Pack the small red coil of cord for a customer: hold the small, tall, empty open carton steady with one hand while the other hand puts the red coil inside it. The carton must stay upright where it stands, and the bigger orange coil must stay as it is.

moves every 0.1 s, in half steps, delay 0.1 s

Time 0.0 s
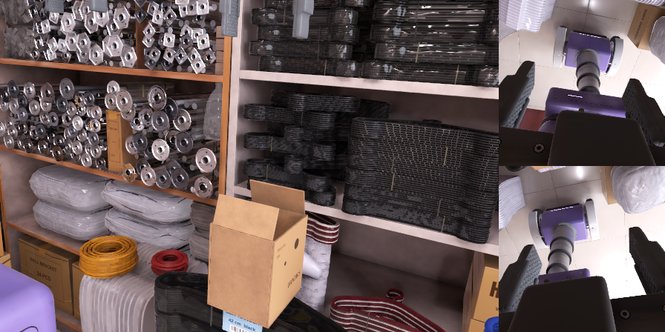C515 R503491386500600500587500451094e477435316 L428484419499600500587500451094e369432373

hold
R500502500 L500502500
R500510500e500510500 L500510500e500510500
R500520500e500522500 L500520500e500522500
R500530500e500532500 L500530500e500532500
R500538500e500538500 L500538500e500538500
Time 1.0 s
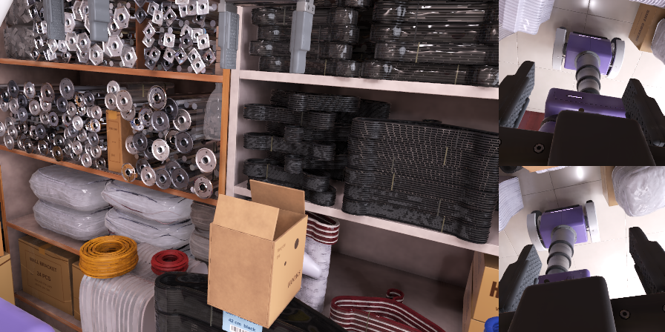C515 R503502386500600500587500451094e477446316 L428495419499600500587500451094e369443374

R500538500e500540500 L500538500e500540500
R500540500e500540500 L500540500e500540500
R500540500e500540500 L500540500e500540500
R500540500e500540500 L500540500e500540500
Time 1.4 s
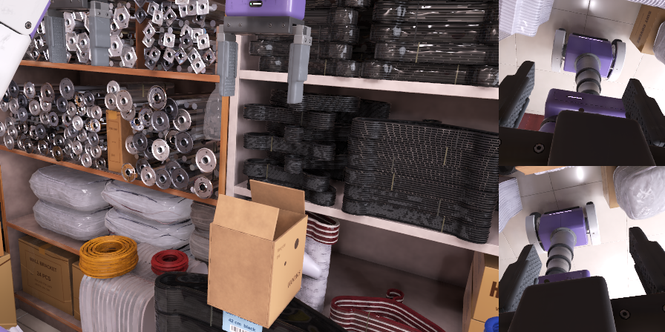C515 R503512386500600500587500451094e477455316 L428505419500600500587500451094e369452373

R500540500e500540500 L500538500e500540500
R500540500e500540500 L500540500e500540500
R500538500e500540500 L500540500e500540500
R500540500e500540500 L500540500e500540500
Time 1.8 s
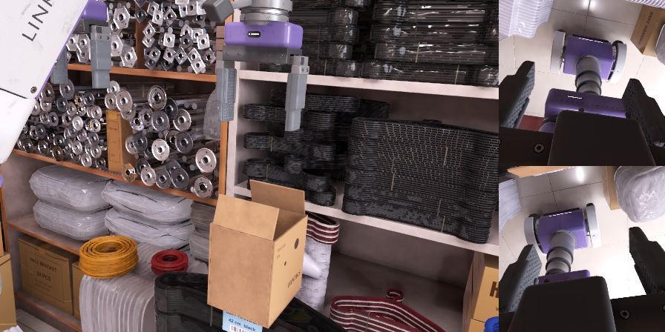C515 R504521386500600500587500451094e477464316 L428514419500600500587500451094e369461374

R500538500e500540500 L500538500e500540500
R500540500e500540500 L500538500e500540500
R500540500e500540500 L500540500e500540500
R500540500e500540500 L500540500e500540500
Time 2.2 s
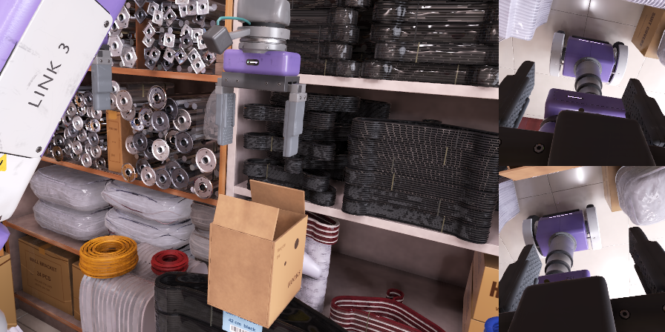C515 R504530386500600500587500451094e477473316 L428523419499600500587500451094e369470374

R500540500e500540500 L500540500e500540500
R500538500e500540500 L500538500e500540500
R500538500e500540500 L500540500e500540500
R500538500e500540500 L500540500e500540500
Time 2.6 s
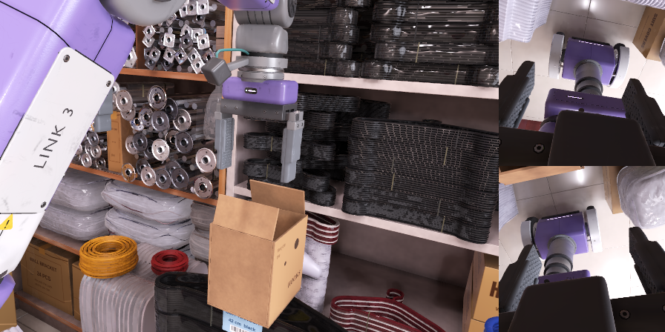C515 R504539386500600500587500451094e477482316 L428532419499600500587500451094e369479374

R500538500e500540500 L500538500e500540500
R500532500e500540500 L500530500e502540499
R500522500e500532500 L500520500e502532499
R500510500e500518500 L500510500e500518500
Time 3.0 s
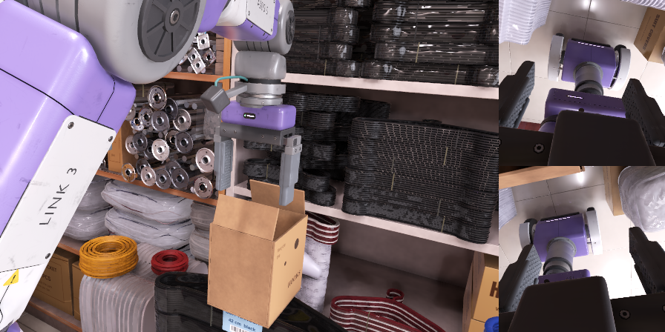C515 R503547386500600500587500451094e477490316 L428540419499600500587500451094e369488373

hold
hold
hold
hold
R500502500 L500502500
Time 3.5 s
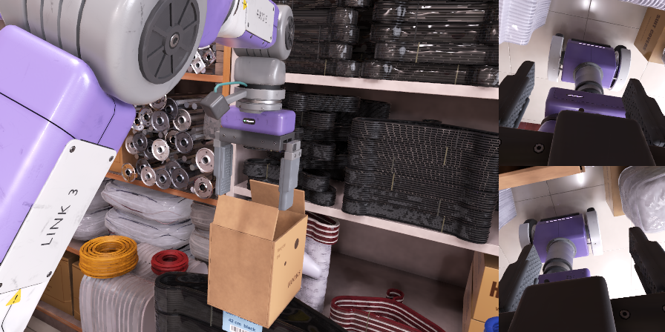C515 R503548386500600500587500451094e477493316 L428541419499600500587500451094e369490373

L501506506500500500460
L501514518502498499460
L503528539505496497460
L504544562509496495500
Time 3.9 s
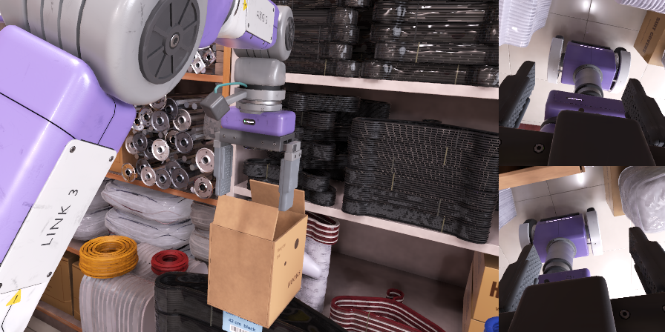C515 R504548386500600500587500451094e477493316 L429543422500600501588500452086e370490374

L505556577511496496475
L506564581511494496500
L507568580512494493500
L508572578512494493500
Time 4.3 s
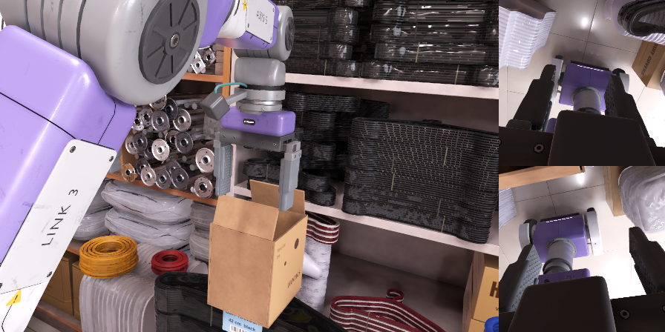C515 R504548386500600500587500451094e477493316 L430556438503600509589501455054e373493380

L507576576513494495500
L511576574513494495500
L512578571513494495500
L509580570514494492500
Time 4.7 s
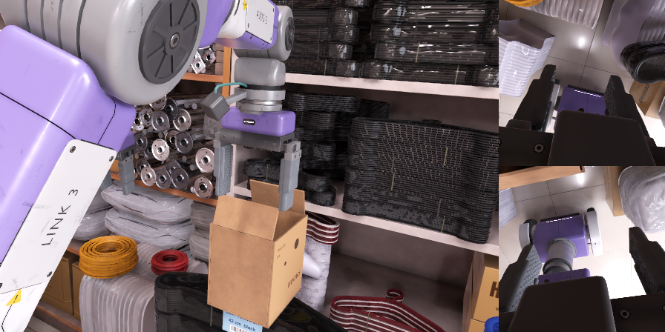C515 R504548386500600500587500451094e477493316 L432572455506598518591502459054e379499388

L509582566514494492500
L511584562513494495500
L511584562513494495500
L513586561512494493500
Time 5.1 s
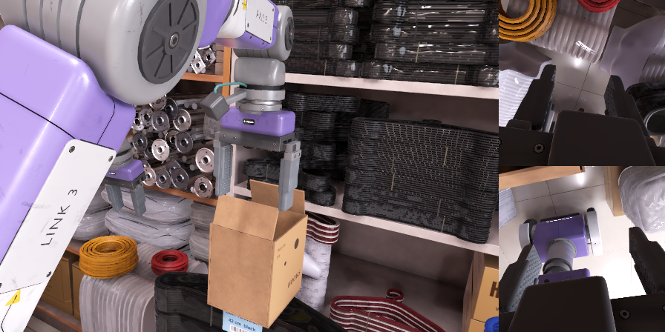C515 R503548386500600500587500451094e477493316 L434591469509596527593501463054e384507397

L511588558512494493500
L512588555512494493500
L513586552512494493500
L512586548510496497500
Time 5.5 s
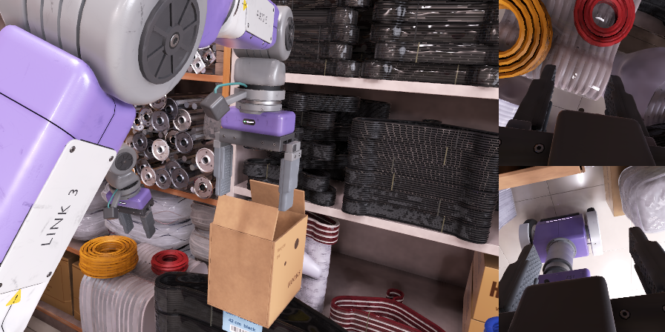C515 R503548386500600500587500451094e477493316 L437610481512593536595500468054e391518405

L509572538
L508550523
L506526511
hold
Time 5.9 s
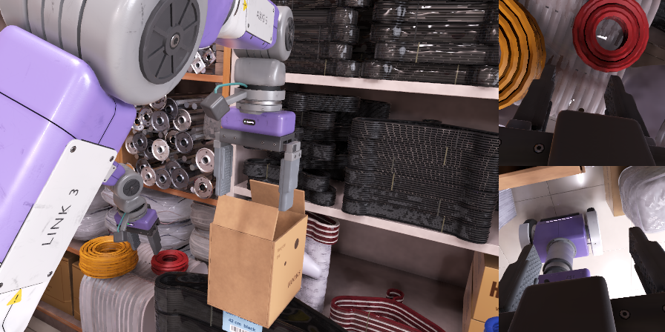C515 R503548386500600500587500451094e477493316 L438624488512591538595500469054e396531411

L501500502
hold
hold
L503502510504500498500
L508506523507500496500
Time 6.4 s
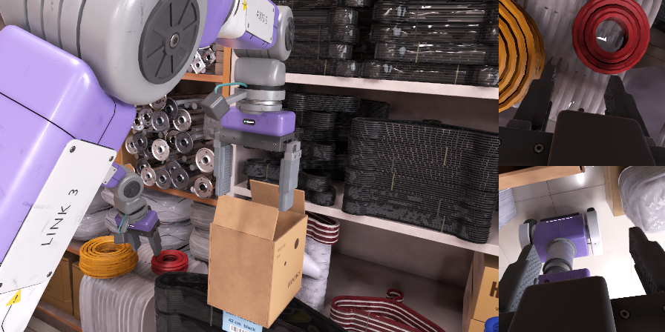C515 R503548386500600500587500451094e477493316 L439624489512591539595500469054e396533411

L514518542511500496500
L520528553516500496500
L515538549516500496500
L511544537511500496500
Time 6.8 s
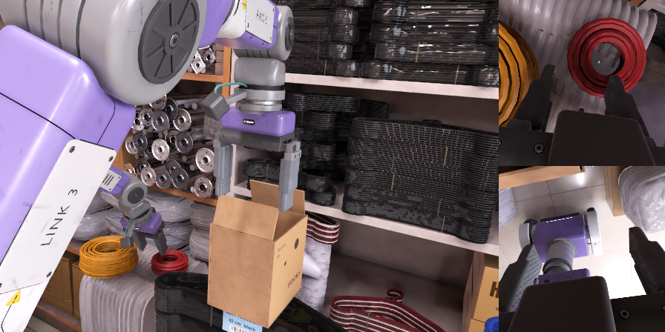C515 R503548386500600500587500451094e477493316 L441627495515588545595500469054e398540414

L508542527
L506534519
L504522511
L503510505
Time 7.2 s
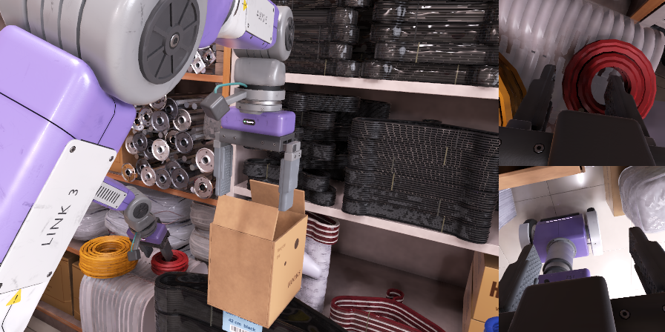C515 R504548386500600500587500451094e477493316 L443637503516585550595500469054e400553416

L500504504
hold
L500500500
L500498500500500500460
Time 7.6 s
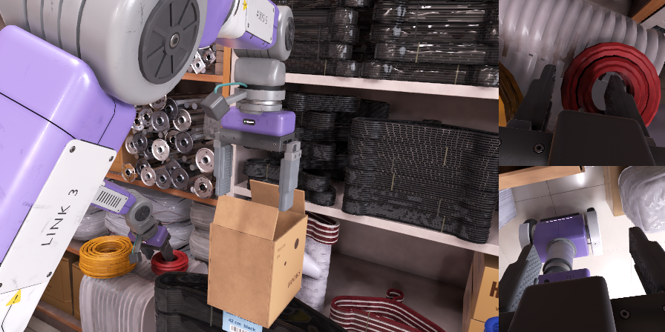C515 R503548386500600500587500451094e477493316 L444638504517585550595500469054e401555416

L500498500500500500460
L500500500500500500460
hold
L500500500500500500460
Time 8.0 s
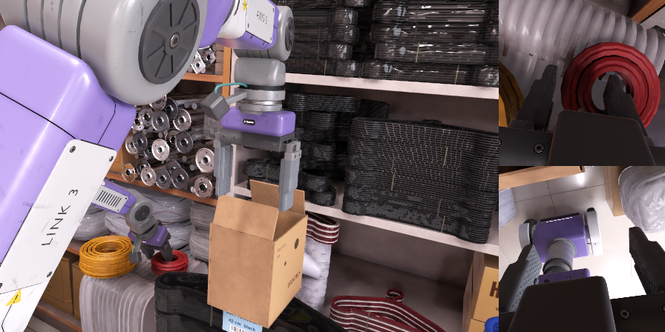C515 R503548386500600500587500451094e477493316 L444638504517585550595500469044e401555416

L500500500500500500490
L500500500500500500490
L500500500500500500490
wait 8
L502486499
L502470499
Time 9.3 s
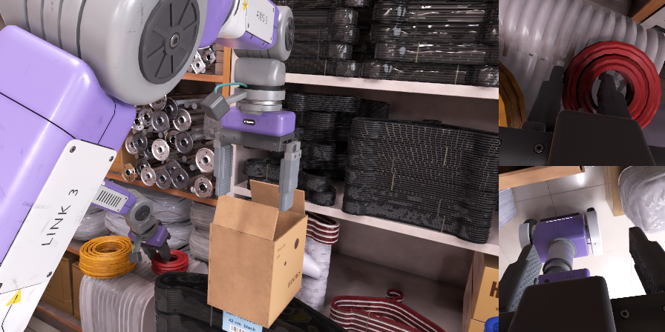C515 R503548386500600500587500451094e477493316 L444638504517585550595500469038e401555416

L502442495
L502420487499500498500
L503406476498500492500
L500406463495502487500
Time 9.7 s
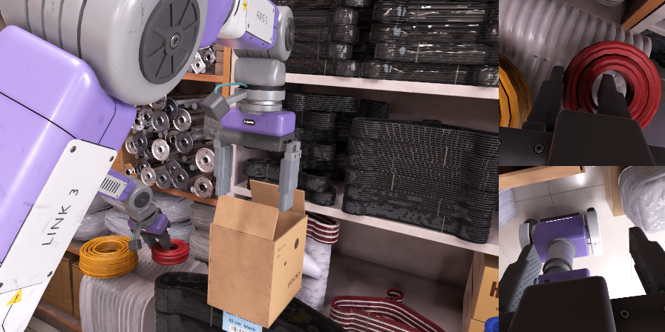C515 R503548387500600500587500451094e477493316 L444629503517585550595500469038e400545415

L500408454493504483500
L500410450491504484500
L498412446491504484500
R500500500500500500460 L501414443492506481500
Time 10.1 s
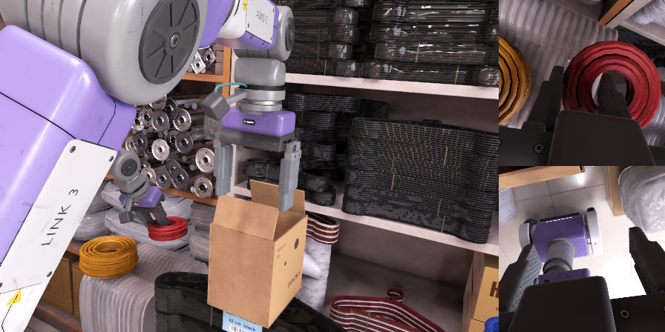C515 R503548386500600500587500451094e477493316 L444606493527584546594488467038e390525410

R496496502502500504460 L501416440492506481500
R492488507504500507460 L500418438492504481500
R489480513507500512500 L502418437491504484500
R483472519510500518500 L506418435491504484500
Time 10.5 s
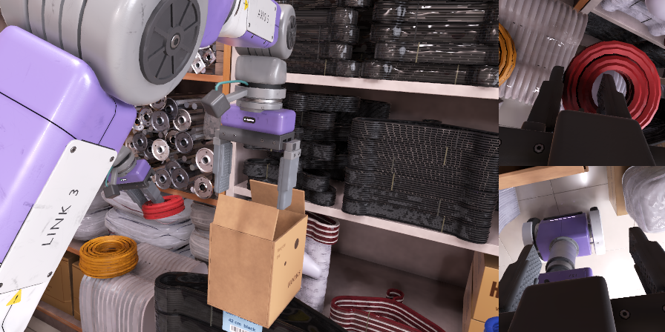C515 R503547387497600501587503452093e478493316 L444588480540582540590474465038e378510402

R478464521511500521474 L507420433492504481500
R474460523513500525500 L508422432492504481500
R473458526513500525500 L512424430493506483500
R474458528513500525500 L515426428491506484500
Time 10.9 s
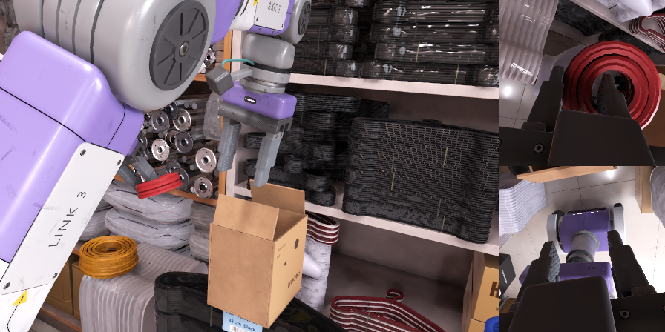C515 R498540392482598510586521453053e479494318 L445570466551579535585460464038e368501392

R473458526514498526500 L517428427490504482500
R471458527514498526500 L519428426492504481500
R471458527514500526500 L521432422493504483500
R471458527514500526500 L528438421493504483500
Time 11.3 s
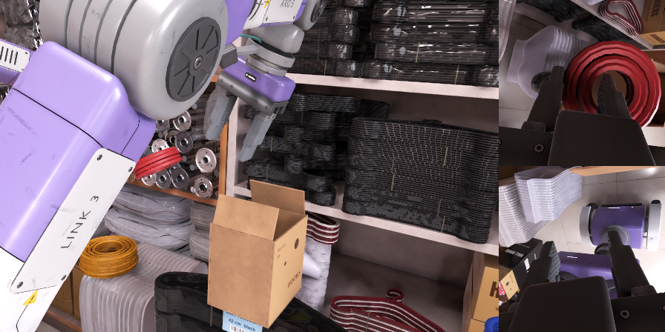C515 R492530398463591520580541457053e481496321 L448554449562573528577448464038e360494381

R470460528514500526500 L534442420492504481500
R470462528513500525500 L539448417492504481500
R470470528512500523500 L543460420493504483500
R470478525511500521500 L545472428494504485500
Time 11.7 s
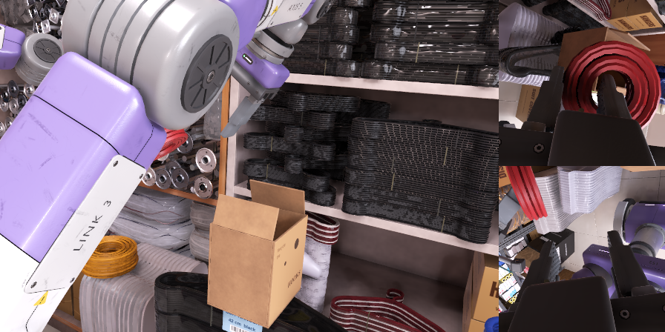C515 R486522403449581528571558461053e483498324 L454543434571567523570438465038e356490371

R478490519508500514500 L537484446494504489500
R487500509505500509500 L523494467496502493500
R493502504 L512496484
L504498495
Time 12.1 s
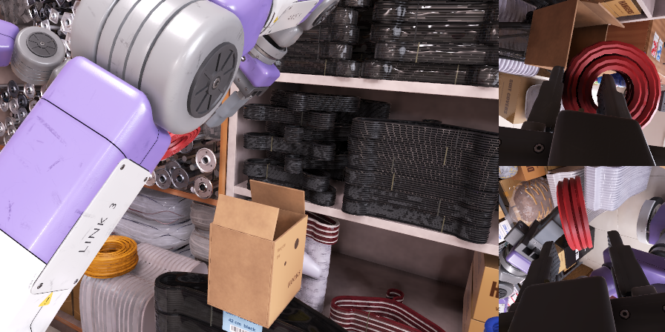C515 R481519408438571533563570466053e484498325 L463537419578560519563429467038e355489368

hold
hold
hold
R495506503
R489512506
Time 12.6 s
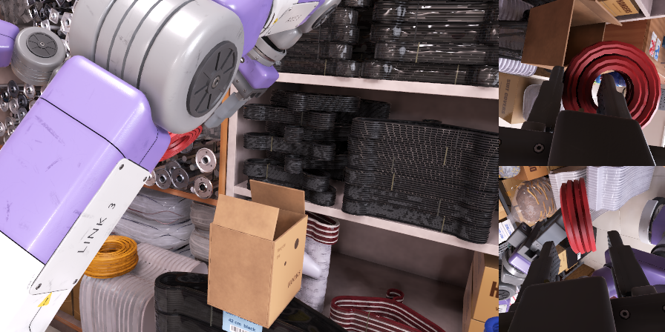C515 R480519408438571534562571466053e484498324 L463537419578560518562429467038e355489368

R479522511
R474530514 L500500500
R474532514
R476526511
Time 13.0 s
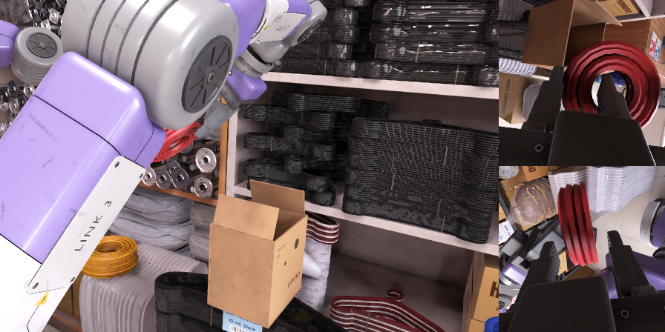C515 R476524411438571534562571466053e483497324 L463537419578560518562429467038e355489368

R483516507
R491508505
hold
R500502500
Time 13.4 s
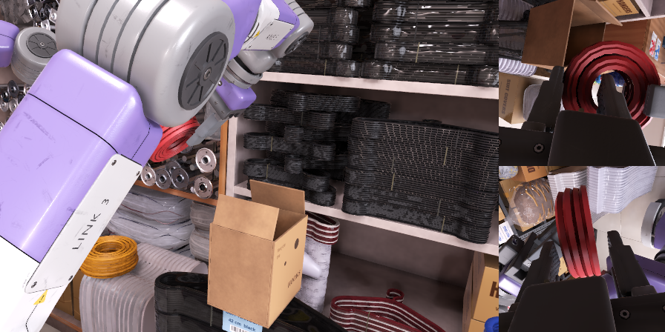C515 R473527412438571534562571466053e482497323 L463537419578560518562429467038e355489368

R500502500500500500460
R500500500500500500460
R500500500500500500460
R500500500500500500460
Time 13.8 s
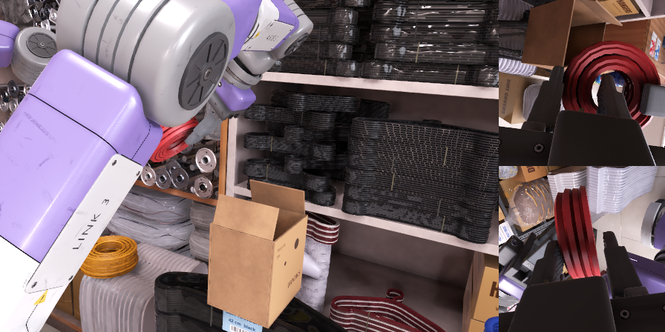C515 R473528412438571534562571466037e482497323 L463537419578560518562429467038e355489368

R502502499500500500469
hold
R502500499
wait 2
L498498501499500498514
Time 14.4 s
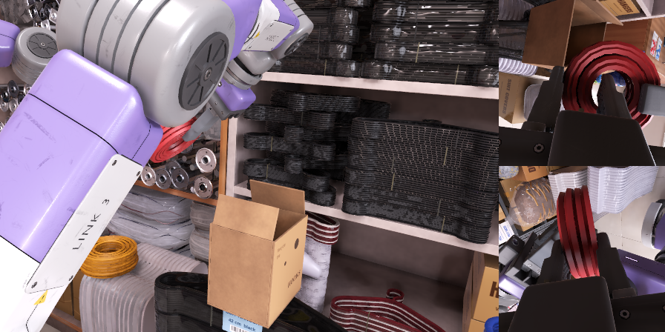C515 R472527412438570534562571467031e482497323 L464537419578560518563430466038e355489368

hold
hold
hold
hold
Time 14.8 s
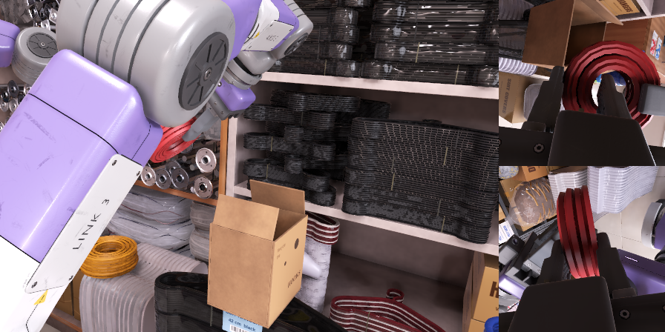C515 R473528412438571534562571467031e482497323 L463537419578560518562429466042e355489368

hold
L499500498
L491492496
L479484495
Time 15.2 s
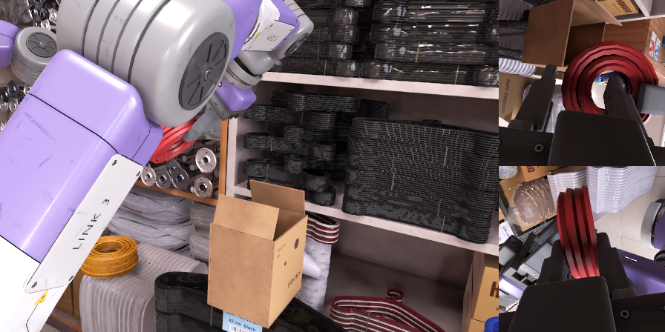C515 R473528412438571534562571467031e482497323 L463537419578560518562429467052e355489368

L467474498494498501500
R503500501 L462472500486496503500
R511500503501498497500 L474482512475492504500
R523500505502494495500 L493496520468488504500
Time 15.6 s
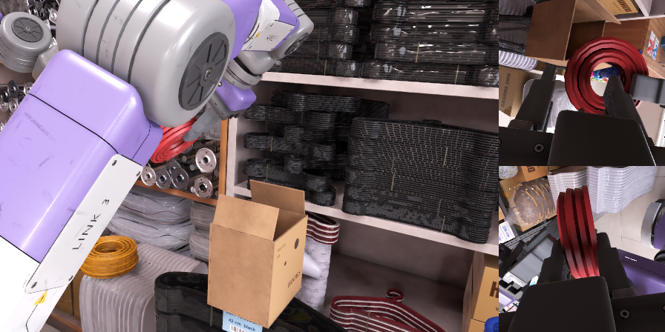C515 R473528412438571534562571467031e482497324 L458533418578561517563428470052e352488364

R534502509503486489500 L505506522466488505500
R540502510503478485500 L511510521466490505500
R537502509506474481500 L514510517466490505500
R532502508507472480500 L514512517466488505500
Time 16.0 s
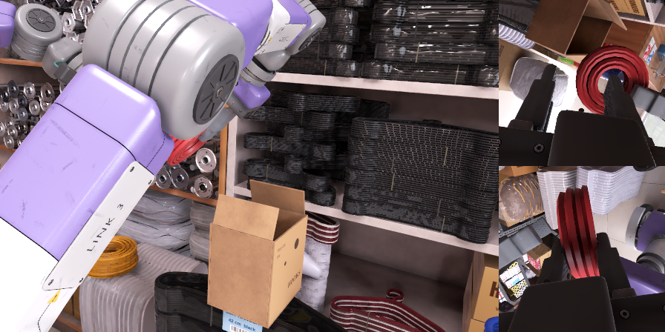C515 R480528414440575529571566475031e484501331 L457532423574567507568426495052e356490371

R528502501507472480500 L515512515466488505500
R524502498507472480500 L515512515466488505500
R517502493505472479500 L517512514466488505500
R511502487505472479500 L517512511468488504500e525520541
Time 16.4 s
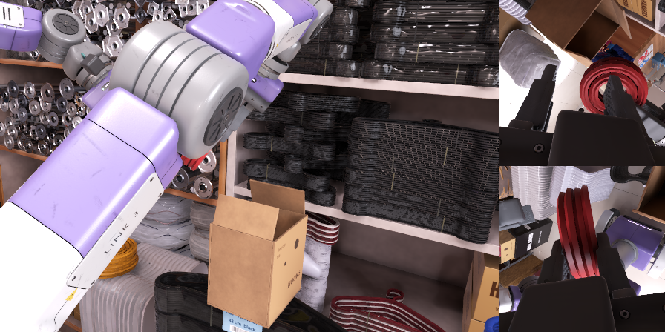C515 R486528414447582521583555495031e485507340 L460535426571571495570431520052e362493379

R509502484507472480500 L517514511468488504500
R512502484507472480500 L516514509466488505500
R514504488506472478500 L519514506466490505500
R513504491506474478500 L520516507466490505500
